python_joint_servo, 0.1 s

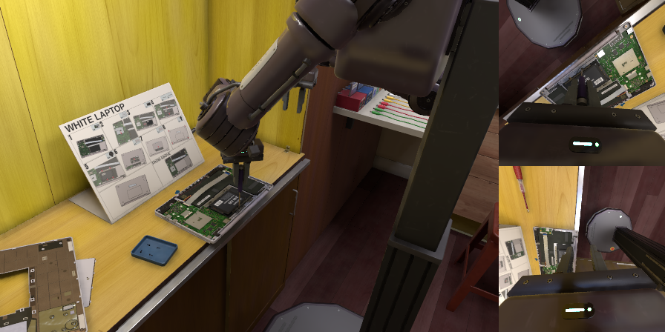R joints -21 5 -12 132 -1 -110 94, 321 -172 1047, 1 -1 -100, -99 -16 0, 32. L joints 34 16 -68 78 -74 -52 89, 370 25 878, 0 1 -100, 70 71 1, 15. Torso joints 937. Base. Camera -99 800 1501, 42 -73 -54, -85 -52 5
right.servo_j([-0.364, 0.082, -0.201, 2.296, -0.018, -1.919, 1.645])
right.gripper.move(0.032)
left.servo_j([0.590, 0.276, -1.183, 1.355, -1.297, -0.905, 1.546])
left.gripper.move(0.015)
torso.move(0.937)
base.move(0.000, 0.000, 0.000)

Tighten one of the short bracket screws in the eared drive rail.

right.servo_j([-0.361, 0.082, -0.201, 2.294, -0.018, -1.920, 1.644])
left.servo_j([0.589, 0.279, -1.188, 1.353, -1.282, -0.901, 1.529])
left.gripper.move(0.000)
